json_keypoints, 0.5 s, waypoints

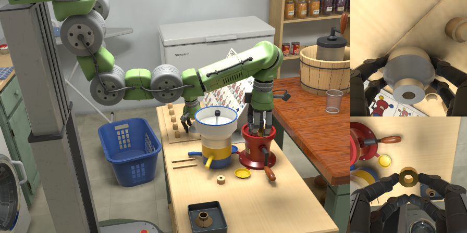R 580 -229 261, -7 0 -100, -7 -100 0, 26, tips 19 -21 147, 18 21 146, -18 7 142, -18 -7 142. L 452 224 28, 13 12 -98, -71 71 0, 64, tips 19 41 146, 18 -40 146, -18 -39 146, -18 41 146. Base. Camera 222 -1206 856, 8 88 -46, 99 -13 -7
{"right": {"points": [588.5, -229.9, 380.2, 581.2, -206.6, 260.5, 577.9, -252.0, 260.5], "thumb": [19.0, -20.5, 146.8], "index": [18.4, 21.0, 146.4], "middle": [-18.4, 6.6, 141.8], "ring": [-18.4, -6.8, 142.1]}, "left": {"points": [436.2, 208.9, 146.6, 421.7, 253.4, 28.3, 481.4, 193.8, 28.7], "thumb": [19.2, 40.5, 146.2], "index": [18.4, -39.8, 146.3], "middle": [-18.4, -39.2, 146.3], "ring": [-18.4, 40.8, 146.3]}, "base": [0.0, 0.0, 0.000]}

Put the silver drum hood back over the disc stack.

{"right": {"points": [588.2, -229.7, 380.6, 580.5, -214.2, 260.9, 578.3, -244.2, 261.0], "thumb": [18.9, -8.3, 142.6], "index": [17.4, 3.9, 140.3], "middle": [-18.4, 4.1, 140.8], "ring": [-18.4, -4.2, 140.9]}, "left": {"points": [436.3, 209.1, 175.5, 426.2, 248.7, 57.2, 476.5, 198.6, 57.4], "thumb": [18.8, 30.5, 145.4], "index": [18.4, -23.5, 144.4], "middle": [-18.4, -22.1, 144.4], "ring": [-18.4, 22.8, 144.4]}, "base": [0.1, -0.1, 0.000]}
